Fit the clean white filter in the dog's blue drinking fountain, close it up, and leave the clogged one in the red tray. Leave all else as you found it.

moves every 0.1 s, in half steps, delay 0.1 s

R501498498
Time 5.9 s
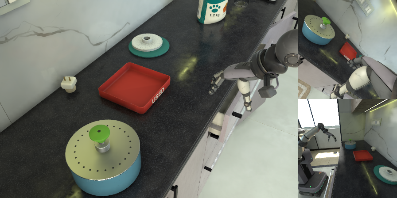C544 R545615371500600500426500567080t513490603i518589604m503590605r489590602e621614335

R501500498
Re507492498
Re511484496
Re515476494
Re519468493
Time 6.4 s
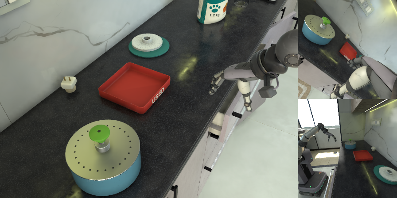C544 R545615371500600500426500567080t513490603i518589604m503590605r489590602e621613335

Re523460491
Re525454489
R498500499e525450489
Re525448489
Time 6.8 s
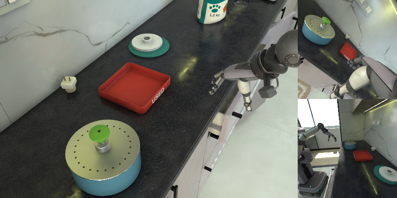C544 R545615371500600500426500567080t513490603i518589604m503590605r489590602e625608334

Re525444489
Re523442491
Re523438491
Re521436491
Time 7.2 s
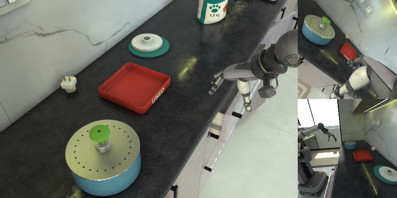C544 R545615371500600500426500567080t513490603i518589604m503590605r489590602e628599332

Re519434490
Re518434491
Re514434493
Re512436495
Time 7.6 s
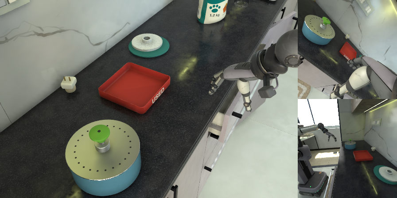C544 R545615371500600500426500567080t513490603i518589604m503590605r489590602e631589331

Re510438495
Re507440495
Re505440494
Re502440494
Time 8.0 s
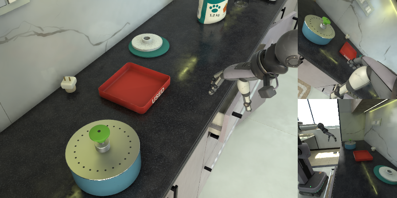C544 R545615371500600500426500567080t513490603i518589604m503590605r489590602e633579330

Re500440494
Re498440496
Re497442497
Re495444496
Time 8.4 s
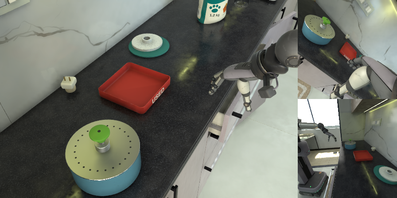C544 R545615371500600500426500567080t513490603i518589604m503590605r489590602e633570329

Re494446498
Re493446496
Re491446498
Re488446498
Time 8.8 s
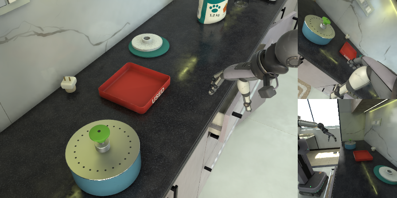C544 R545615371500600500426500567080t513490603i518589604m503590605r489590602e632561329

Re488446498
Re486450498
Re488456498
Re488464498
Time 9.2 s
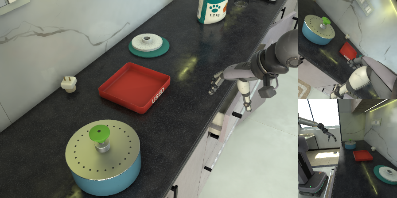C544 R545615371500600500426500567080t513490603i518589604m503590605r489590602e630553328

Re490470499
R501496498e491474498
Re493478499
hold
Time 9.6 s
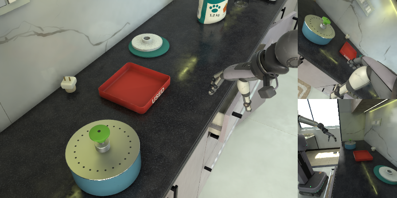C544 R545615371500600500426500567080t513490603i518589604m503590605r489590602e628548328

Re496488499
hold
hold
hold
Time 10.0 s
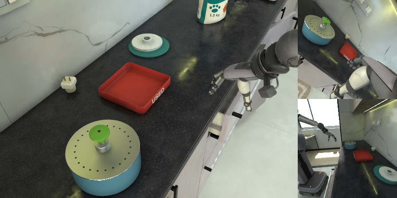C544 R545615371500600500426500567080t513490603i518589604m503590605r489590602e628546328

hold
B501499502
B504496508
B510490519
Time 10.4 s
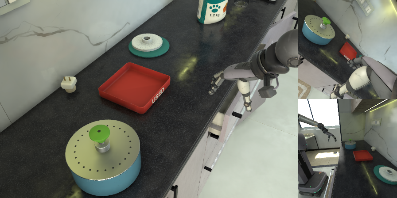C544 R545615371500600500426500567080t513490603i518589604m503590605r489590602e628545328

B517484531
B523478543
B529474553
B534470562
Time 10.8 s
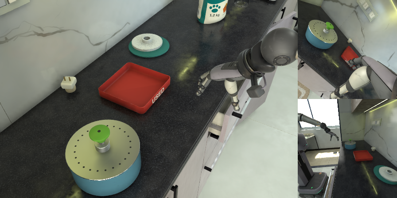C544 R536615371500600500420500560080t513490603i518589604m503590605r489590602e623545335

B538466569
B541463575
B544461580
B546461583
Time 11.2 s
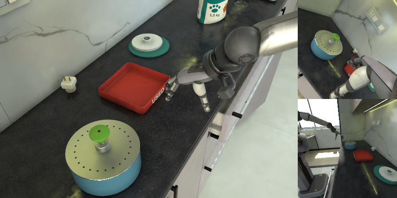C544 R516615368500600500409500542080t513490603i518589604m503590605r489590602e610545349

B547460584
B546461583
B544462580
B541464576
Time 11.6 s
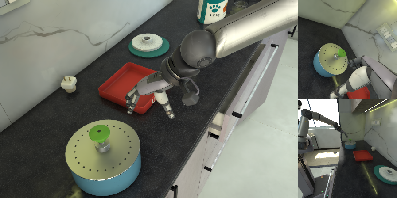C544 R494615360500600500402500520080t513490603i518589604m503590605r489590602e590545363

B538466570
B534469562
B529474553
B523479543
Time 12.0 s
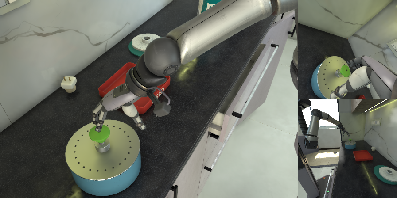C544 R478615350500600500400500501080t513490603i518589604m503590605r489590602e571545371

B517484532
B510490520
B504495509
hold
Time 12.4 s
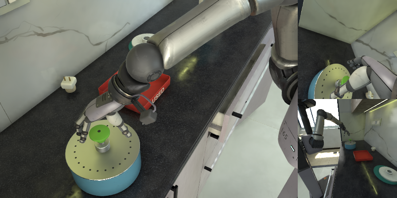C544 R472615344500600500400500492080t513490603i518589604m503590605r489590602e561545374

hold
hold
hold
hold
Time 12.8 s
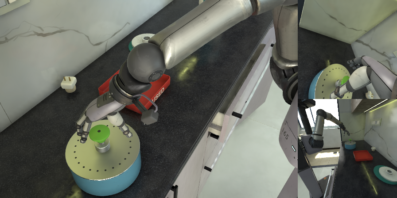C544 R473615344500600500400500492080t513490603i518589604m503590605r489590602e561545374

Rr500499500
Ri501500500m501500500r500483501
Ri502500500r501456489
Rm502500500r502447464
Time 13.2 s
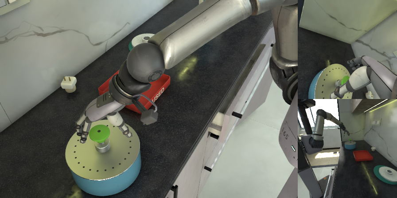C544 R473615344500600500400500492080t513490603i518589604m504590605r490579603e561545374

Rr502464455
Rr501487466
hold
Rr500500495
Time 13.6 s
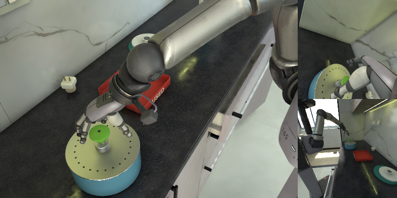C544 R473615344500600500400500492080t513489603i520589604m505590605r491534559e561545374

R500498500t500504501i500494501m500496500
R495488512500498500500t500512501i500492501m500488500
R489474525500496500500t500511501
R480456546500492500500t500506500i500495500m500495500
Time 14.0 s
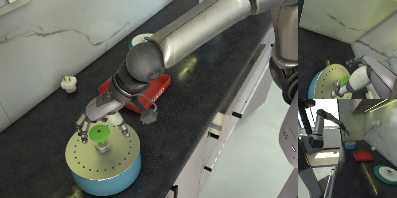C544 R472614345500600500400500492072t513497605i520582605m505582605r491534556e560545374

R474442559500490500500t500503500m500499500
R471442559500490500500t500513501i500492501m500494500r500500498
R476450550t500501500i500499500m500499500r500501500
R486468532t500498500r500500501
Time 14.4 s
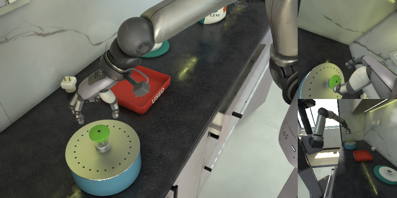C544 R468606353500600500401500487057t513506605i520576606m505576605r491534555e559544383

R493482515500498500500m500502500r500500501
hold
hold
R501498498
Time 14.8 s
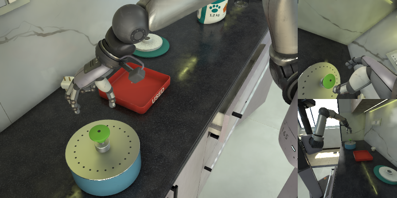C544 R467603356500600500401500486063t513502605i520578605m505578605r491534556e558545387

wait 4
R503498497
hold
hold
R497516503t500498500i500501500m500501500
R492536509
R490572512
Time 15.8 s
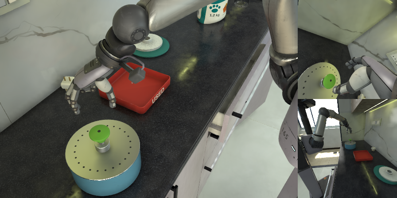C544 R466605356500600500401500486065t513500605i520578605m505578605r491534556e557545387

R490598512
R495602509
R498586506
R500554500
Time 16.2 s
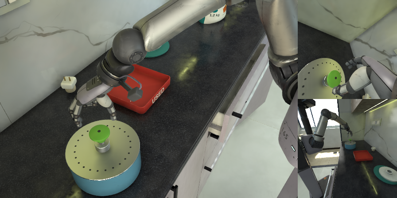C544 R465618358501600500401500486066t513500605i520579605m505578605r491534556e554547386

hold
hold
hold
hold
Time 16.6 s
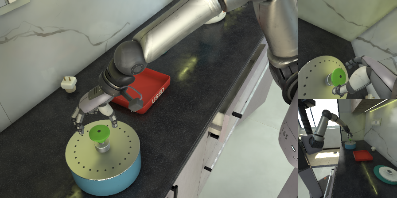C544 R465623358500600500401500486066t513500605i520579605m505578605r491534556e552548385

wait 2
R500516500t500503500i500495500m500495500
R499534502
R499552502502500501500t500503500m500495500
R500554500t500503500i500495500m500495500
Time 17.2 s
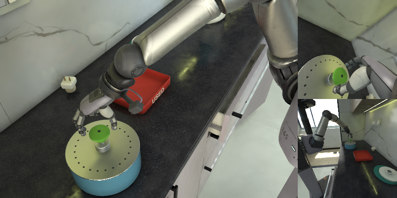C544 R465626358500600500401500486059t513502605i520574605m505574605r491534556e551549384

R501540498t500503500i500495500m500495500
Rt500503500i500495500m500495500
Rt500503500i500495500m500495500
Rt500503500i500495500m500495500
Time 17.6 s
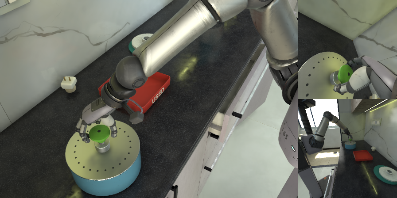C544 R464632358500600500401500486051t513505605i520569605m505569605r491534556e549550382

Rt500503500i500495500m500495500
R501500498t500503500i500495500m500495500
Rt500504500i500495500m500495500
Ri500495500m500495500
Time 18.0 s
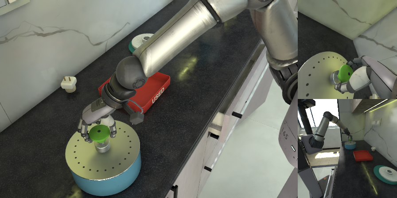C544 R464633358500600500401500486041t513509605i520563605m505562605r491534556e549550382

Rt500504500i500495500m500495500
Rt500499500i501500500m500495500
Ri500501500m500495500
Rm500495500
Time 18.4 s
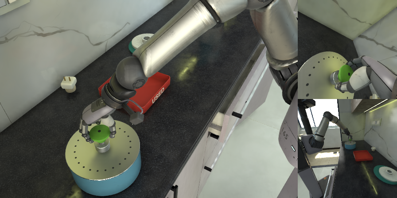C544 R464633358500600500401500486037t513509605i520561606m505556605r491534556e549550382

Rm500497500
Rt500507499i500497499m500499499r500500499
Rt500511499i500495499m500498498r500500497
hold
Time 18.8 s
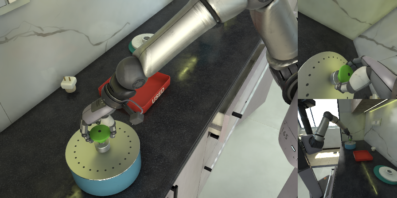C544 R464633358500600500401500486035t513510605i520560605m505555605r491534555e549550382

Ri499495500m500495499
Rt500505500i499496500r500500498
Rr500500498
R500496500t501506500m500497499r500500498
R500494500498500499500i500497499r500501498
R500490500
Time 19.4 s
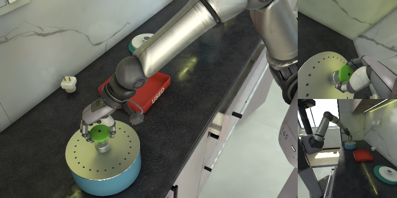C544 R464633358500600500401500486033t512511605i520559605m505554605r491534551e549550382

R501488498
R501486498
R501486498
R501486498
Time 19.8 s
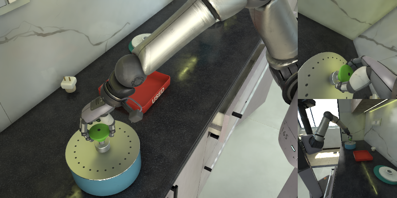C544 R464631359501600500401500486033t513511605i520559605m505554605r491535550e549550383

R503486500
R503486500t500509499r500501499
R503486500t500510499i499496500m500496499r500501498
R501486498
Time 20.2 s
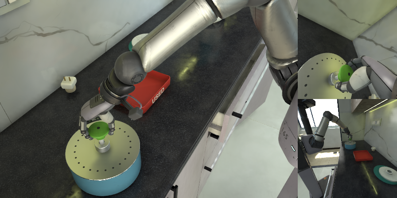C544 R464630359500600500401500486033t513511605i520559605m505554605r491535550e549550384

R501486498
R501484498i500495499r500500499
R504482501
R513474516500502500500
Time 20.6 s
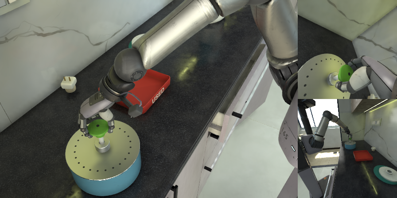C544 R464628359500600500401500486032t513512604i520559606m506554605r491536548e550549384

R527468536500506500500
R547480568500510500500
R566502595501514498500t500507500
R576532609501516498500t500506500i499497500m500497499
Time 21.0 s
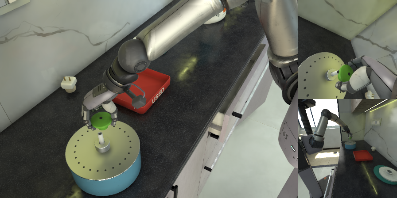C544 R467624363500600500401500488032t513512604i520559605m506554605r491536547e554546387

R577558610501518498500r500500501
R571584599500516500500
R563604587500514500500
R550620571500512500500
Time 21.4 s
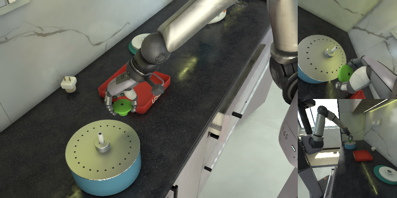C544 R479631380501600500400501497033t513511605i520559606m506554605r491536548e561543391

R539630556
R526624538
R517610520503504500500
R509582508
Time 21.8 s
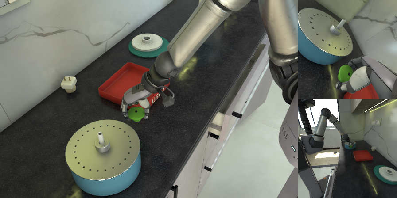C544 R485650390501600499400501502033t513511605i520559606m506554605r491536548e553547390

R506556502
R503530500500500500500
hold
hold
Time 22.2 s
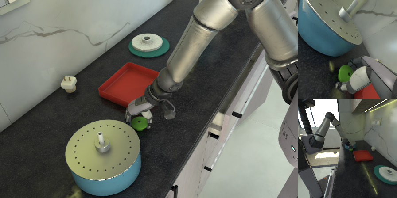C544 R486661391501600500400501503033t513511605i520559606m506554605r491536548e545553386

hold
R501498498t501506499i500497499m500498499r500500501
R501496498t500502500i500499500m500499500r500500501
Rt500499500i500501500m500501500r500500499
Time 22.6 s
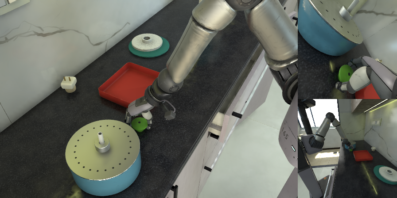C544 R486662391501600500400501503033t513511605i520559606m506554605r491536548e545553386

Rt500498500i500503500m500502500r500500499
Rt500497500i500504500m500504500
Rt500496500i500504500m500504500
R500496497t500489500i500513500m500518500r500499503
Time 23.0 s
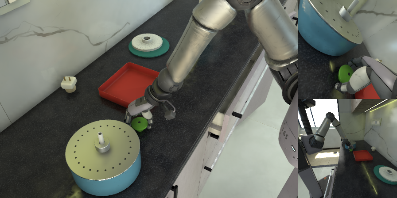C544 R487662391501600500400501503038t513508604i520562606m506556605r491536548e545553386

R500490497i500514500m500520500r500499504
R501478498t500495500r500499505
R501462498t500501500r500499504
R500434497r500499503
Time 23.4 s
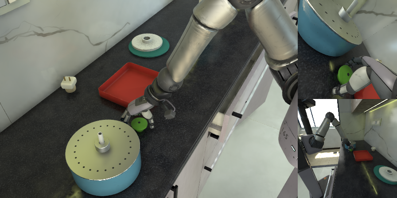C544 R486660391501600500400501503064t512499605i520576606m506575605r491535552e546552387

R498408493
R488390480500498500500r500500501
R477384462500494500500t500501500r500500501
R461396438500490500500
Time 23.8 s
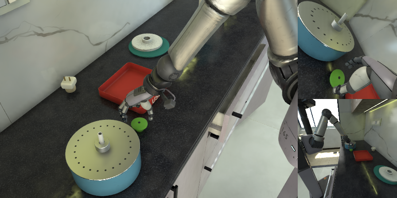C544 R486649391501600500400501502064t512501605i520577606m506577605r491534555e554546390

R448414419502488501500
R438436403502486501500
R431456392500484500500
R428474390499484502500
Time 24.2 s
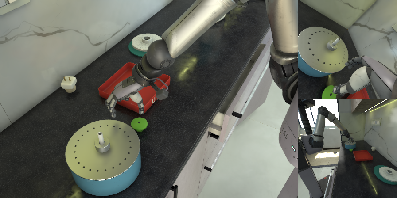C544 R479634380500600501400500497063t512501605i520577606m506577605r491534555e559544389

R430490394499484502500
R443500410499486502500e450532476
R457508430499488502500
R475508455
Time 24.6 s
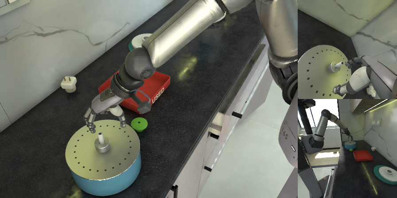C544 R468631364500600500401500488063t512501605i520577606m506577605r491534555e552548384

hold
R496500492
hold
hold
